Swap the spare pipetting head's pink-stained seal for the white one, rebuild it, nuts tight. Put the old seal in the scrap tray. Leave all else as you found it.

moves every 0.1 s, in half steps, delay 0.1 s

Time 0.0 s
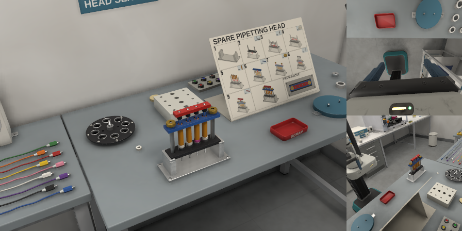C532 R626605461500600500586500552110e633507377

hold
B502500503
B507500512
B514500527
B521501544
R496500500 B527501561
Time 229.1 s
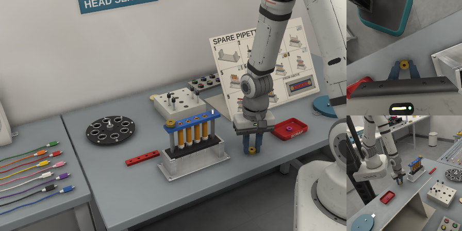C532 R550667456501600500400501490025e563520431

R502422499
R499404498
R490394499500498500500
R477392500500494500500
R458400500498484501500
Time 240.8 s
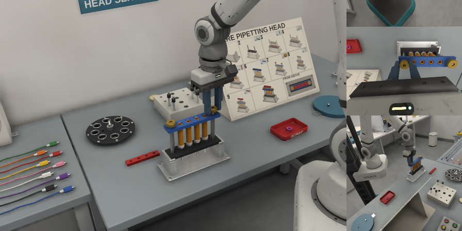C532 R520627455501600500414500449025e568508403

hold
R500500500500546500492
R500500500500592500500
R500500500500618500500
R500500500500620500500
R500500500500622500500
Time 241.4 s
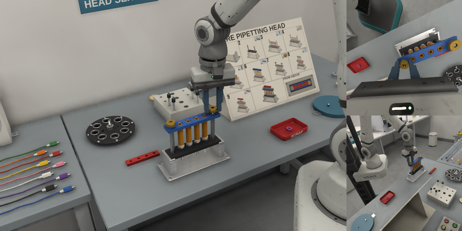C532 R520627455501600500400501497024e568508403

R500500500500622500500
R501500502500620500500
R501500502500620500500
R500500500500620500500
R500500500500620500500
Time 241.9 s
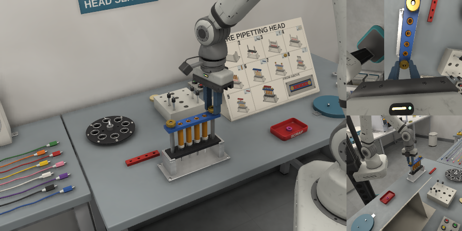C532 R520627455500600499447501585024e568508404

R500500500500620500500
R500500500500622500500
R500500500500622500500
R500500500500620500500
R500500500500620500500
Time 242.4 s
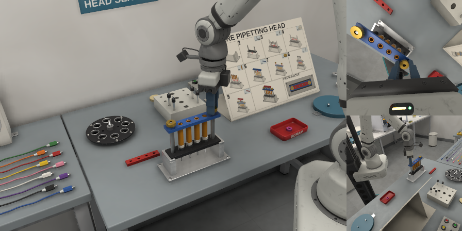C532 R520627455500600499547500588024e568508404

R500500500500620500500
R500500500500620500500
R500500500500620500500
R500500500500620500500
R500500500500622500500
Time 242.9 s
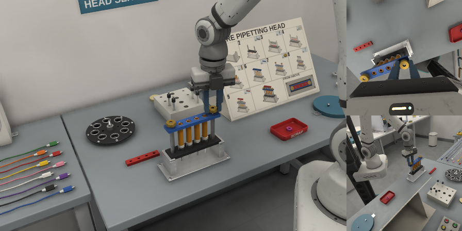C532 R520627455500600500600500505024e568508404

R500500500500622500500
R500500500500620500500
R500500500500620500500
R500500500500620500500
R500500500500620500500
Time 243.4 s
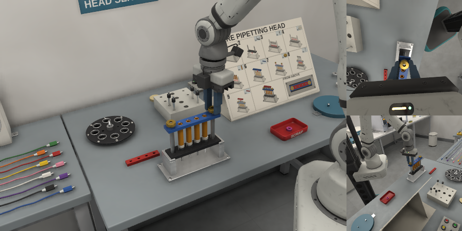C532 R520627455500600500555500416024e568508403

R500500500500620500500
R500500500498622501500
R500500500498614501510
R500500500500574500507
R500500500500532500500
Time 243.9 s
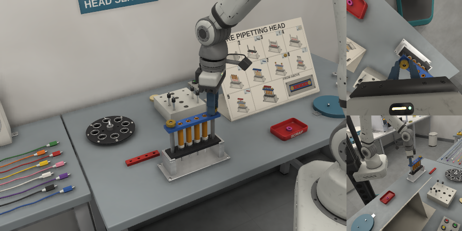C532 R520627455500600500456500410024e568508404

R500500500500506500500
R500500500500492500500
R500500500500452500500
R500498500500410500500
R500498500500386500500
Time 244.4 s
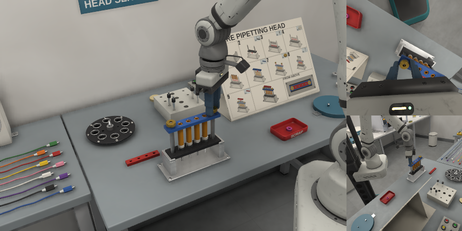C532 R520627455500600500454500411031e568508404

R500500500500380500500
R500500500500380500500
R500500500500380500500
R500500500500380500500
R500500500500380500500
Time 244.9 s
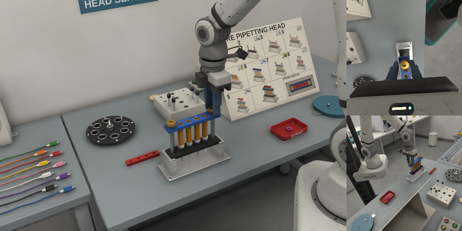C532 R520627455500600500551500414031e568508404

R500500500500380500500
R502500499500380500500
R502500499500380500500
R500500500500378500500
R500498500500378500500
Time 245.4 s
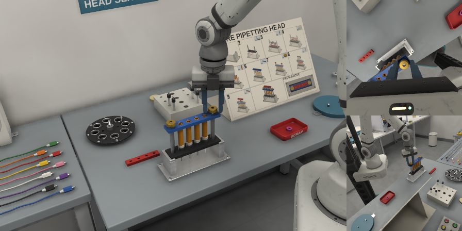C532 R521627455500600500600500500031e568508404

R500498500500380500500
R500500500500380500500
R500500500500380500500
R500500500500380500500
R500500500500380500500
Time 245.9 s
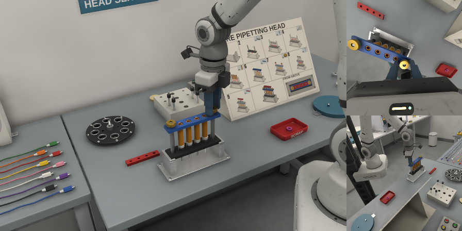C532 R520627455500600499550501587031e568508404

R500500500500380500500
R500500500500380500500
R500500500501380502500
R500500500501378502500
R500500500500378500500
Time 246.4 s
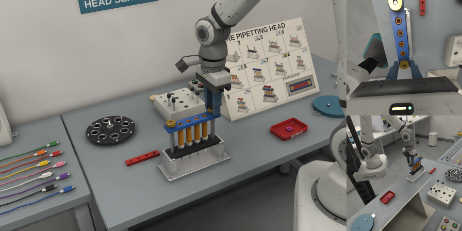C532 R520627455500600499451501587031e568508404

R500498500502380499500
R500500500500380500500
R502500499500380500500
R500500500500380500500
R500500500501388502500
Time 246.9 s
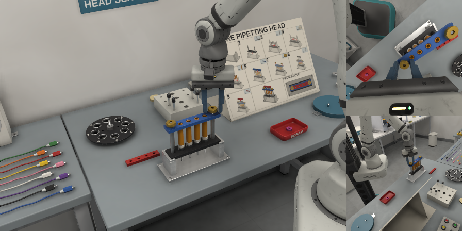C532 R520627455500600499400500501031e568508404

R500498500500426500500
R500500500500468500500
hold
R500500500500500500488
hold
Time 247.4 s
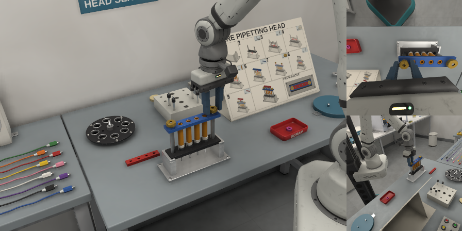C532 R520627455500600500414500449031e568508404

hold
hold
hold
hold
R500500500500546500492
R500500500500594500500
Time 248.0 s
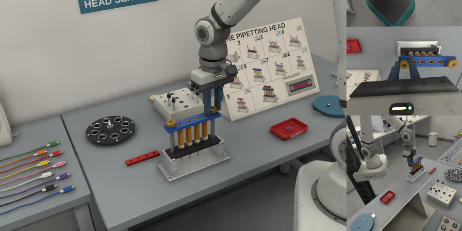C532 R520627455500600500414500449025e568508404

R500500500500620500500
R500500500500620500500
R500500500500620500500
R500500500500620500500
R500500500500620500500
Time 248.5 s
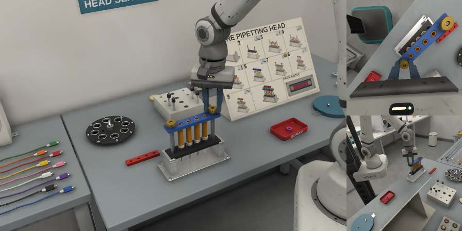C532 R520627455500600500408500538025e568508404

R500500500500620500500
R500500500500622500500
R500500500500622500500
R500500500500620500500
R500500500500620500500
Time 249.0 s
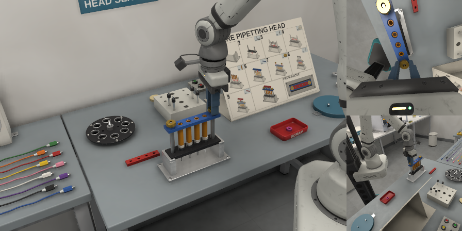C532 R520627455500600500487500599025e568508404

R500500500500620500500
R500500500500620500500
R500500500500620500500
R500500500500622500500
R500500500500622500500
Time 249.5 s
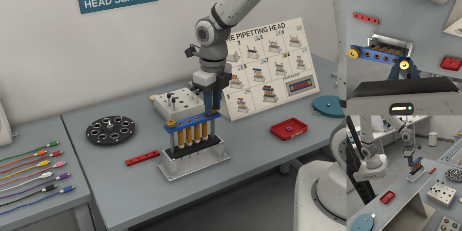C532 R520627455500600500578500562025e568508404

R500500500500620500500
R500500500500620500500
R500500500500620500500
R500500500500622500500
R500500500500622500500
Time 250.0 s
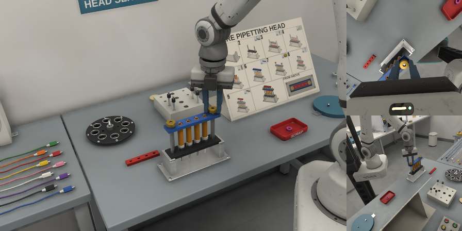C532 R520627455500600500593500463025e568508404

R500500500500620500500
R500500500500620500500
R500500500500620500500
R500500500500622500500
R500500500500620500500
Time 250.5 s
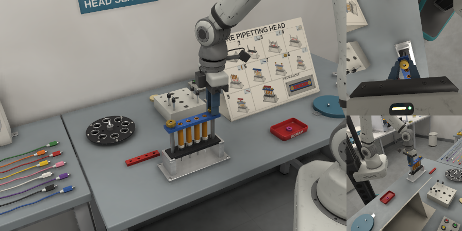C532 R520627455500600500515500401025e568508404

R500500500500612500510
R500500500500574500507
R500500500500532500500
hold
R500500500500492500500
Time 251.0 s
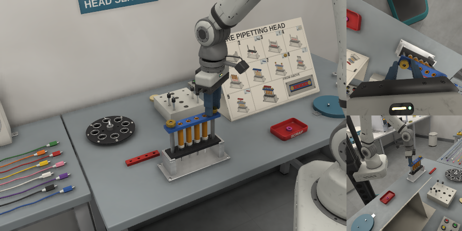C532 R520628455500600500444500417035e568508404

R500500500500454500500
R500500500500412500500
R500500500500386500500
R502500499500380500500
R502500499500378500500
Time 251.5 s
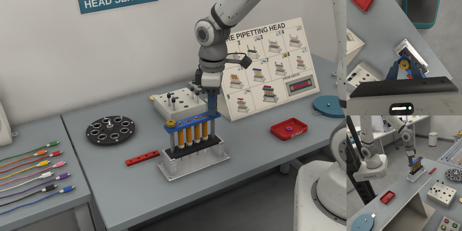C532 R520628455500600500490500400032e568508404

R500498500500380500500
R500498500500380500500
R500500500500380500500
R500500500500380500500
R500500500500380500500
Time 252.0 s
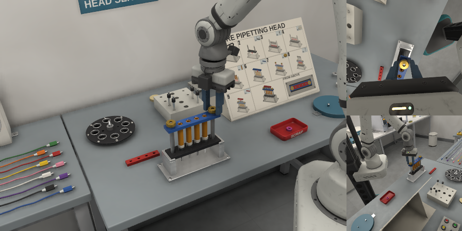C532 R520628455500600500581500441032e568508403

R500500500500380500500
R500500500500378500500
R500500500500378500500
R500500500500380500500
R500500500500380500500
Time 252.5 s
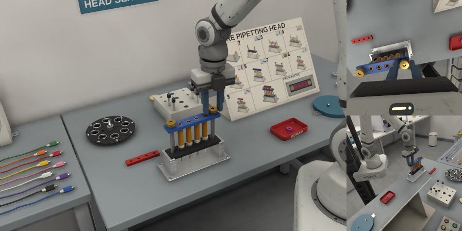C532 R520628455500600500591500541032e568508404

R500498500500380500500
R500498500500380500500
R500500500500380500500
R500500500502380499500
R500500500502380499500
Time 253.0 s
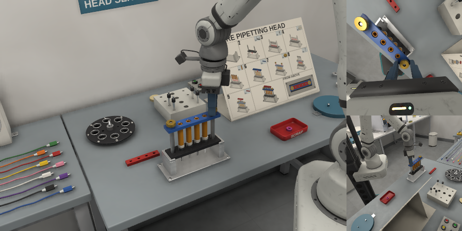C532 R520627455500600499511501599032e568508404

R500500500500380500500
R500500500500380500500
R501500502500378500500
R502500499500378500500
R500500500500380500500
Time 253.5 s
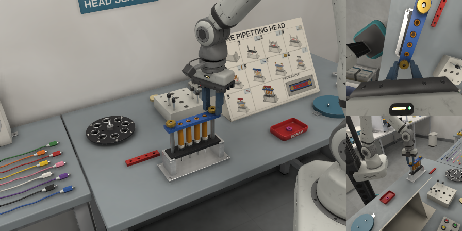C532 R520628455500600500420501560032e568508404

R500500500500380500500
R500498500500380500500
R500498500500388500500
R500500500501426502500
R500500500500468500500
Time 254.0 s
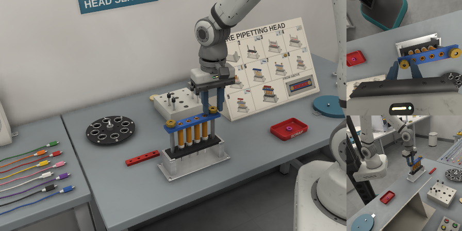C532 R520627455501600500407500463032e568508404

hold
R500500500500500500488
hold
hold
hold
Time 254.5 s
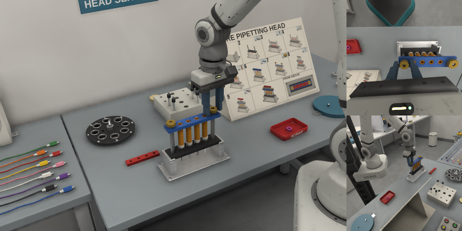C532 R520628455500600500413500450031e568508404

hold
hold
R500500500500500500492
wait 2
R500500500500546500500
R500500500500592500500
R500500500500620500500
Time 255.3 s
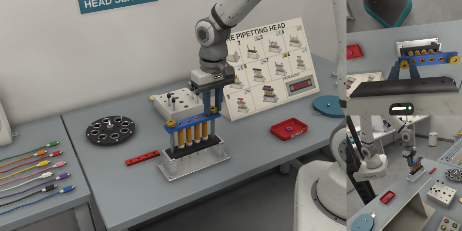C532 R520628455500600500405500468024e568508404

R500500500500620500500
R500500500500620500500
R500500500500620500500
R500500500500620500500
R500500500500620500500
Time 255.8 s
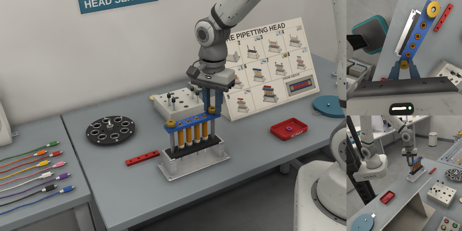C532 R520628455500600500424500565024e568508404

R500500500500622500500
R500500500500622500500
R500500500500620500500
R502500499500620500500
R502500499500620500500
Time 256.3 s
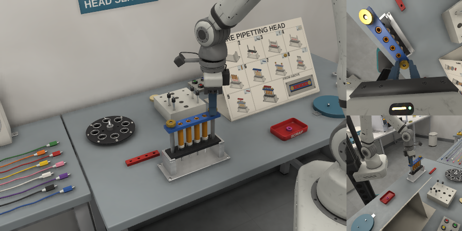C532 R520628455500600500518500598024e568508404

R502500499500620500500
R500500500500620500500
R500500500500622500500
R500500500500622500500
R500500500500620500500
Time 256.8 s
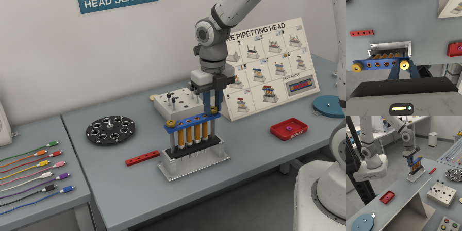C532 R520628455500600500594500534024e568508404

R500500500500620500500
R500500500500620500500
R500500500500620500500
R500500500500620500500
R500500500500620500500
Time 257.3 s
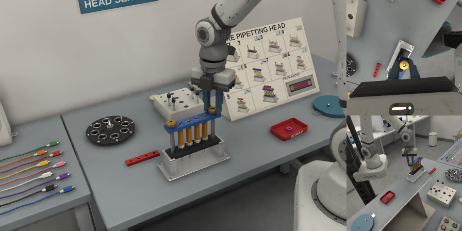C532 R521628455500600500577500437024e568508404

R500500500500620500500
R500500500500622500500
R498500501500622500500
R498500501500620500500
R498500501500612500510
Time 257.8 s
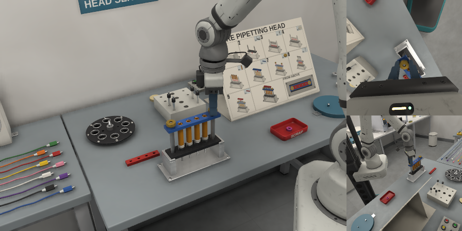C532 R521628455500600500484500401024e568508404

R500500500500574500507
R500500500500532500500
hold
R500500500500492500500
R500500500500456500500
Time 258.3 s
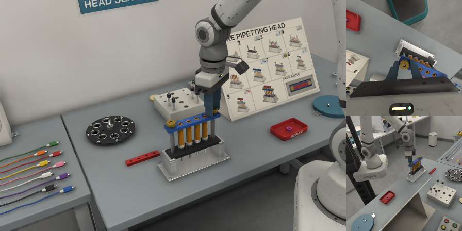C532 R520628455500600500444500417031e568508404

R500498500500416500500
R500498500500390500500
R500500500500384500500
R500500500500386500500
R500500500500386500500
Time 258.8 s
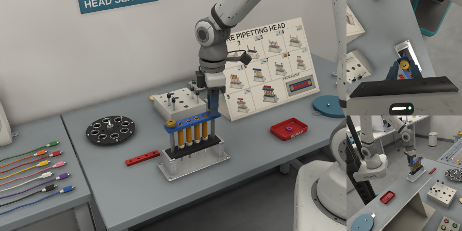C532 R520628455500600500518500402031e568508404

R500500500500386500500
R500500500500384500500
R500500500500386500500
R502500499500386500500
R502500499500386500500
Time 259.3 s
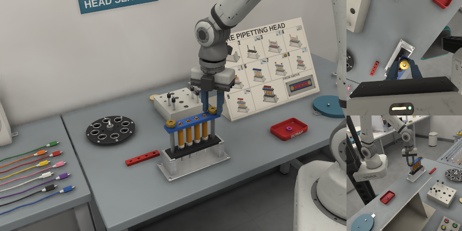C532 R520628455500600500592500461031e568508404

R500500500500384500500
R500498500500386500500
R500498500500386500500
R500500500500386500500
R500500500500384500500
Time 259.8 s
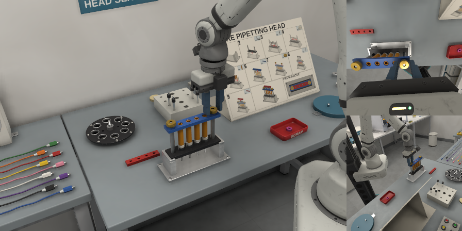C532 R520628455500600500583500556031e568508404

R500500500500384500500
R500500500500386500500
R500500500500386500500
R500500500500386500500
R500498500500386500500
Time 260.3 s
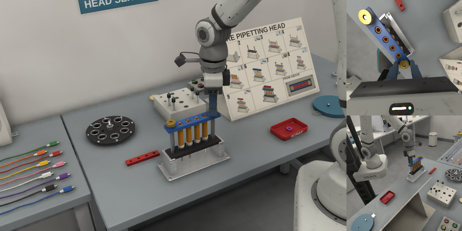C532 R520628455500600499499501600031e568508404

R500500500500392500500
R500500500502428499500
hold
hold
R500500500500500500486
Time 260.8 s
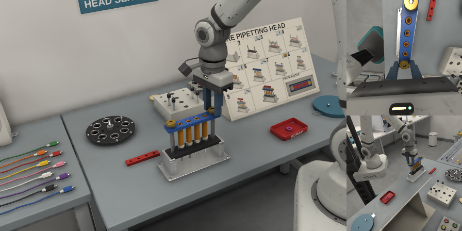C532 R520628455501600500441500581031e568508404

hold
hold
hold
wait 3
R500498500498500501490
hold
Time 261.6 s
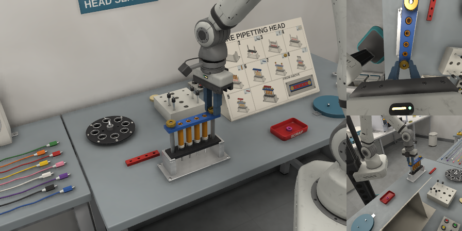C532 R520628455501600500441500581025e568508404

hold
hold
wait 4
R502498499500544500500
R502498499500586500500
R502498499500610500500
